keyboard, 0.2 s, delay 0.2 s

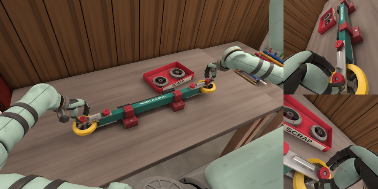R 355 519 696, 0 100 0, -15 0 99, 30, tips 12 18 104, 17 61 106, 3 60 105. L -238 520 433, -1 100 -1, -50 -2 -86, 29, tips 16 -19 104, 17 -61 105, 3 -60 105. Base. Camera 636, 0 67 74, 100 -1 0

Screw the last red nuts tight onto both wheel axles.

R> d1 f2 w1 q15 L> d1 w1 q20
